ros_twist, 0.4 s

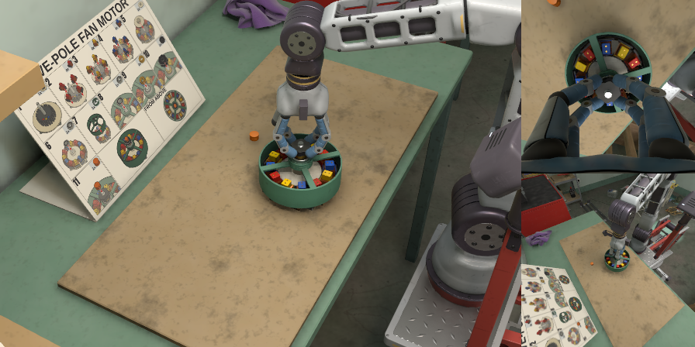R 660 110 119, 0 0 -100, -89 -46 0, 14, tips 19 -16 146, 18 15 146, -18 16 146, -18 -15 146. Base. Camera 240 1013 1005, 35 -63 -70, -88 -48 -1

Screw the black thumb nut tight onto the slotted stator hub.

twist: {linear: {x: 0.001, y: 0.001, z: 0.003}, angular: {x: 0.00, y: 0.00, z: 0.12}}
gripper: {position: 0.017}
thumb: {thumb_x: 0.001, thumb_y: -0.017, thumb_z: 0.006}
index: {index_x: 0.000, index_y: 0.021, index_z: 0.007}
middle: {middle_x: 0.000, middle_y: 0.022, middle_z: 0.008}
ring: {ring_x: 0.000, ring_y: -0.019, ring_z: 0.007}
cmd_vel: {linear: {x: 0.000, y: 0.000}, angular: {z: 0.000}}
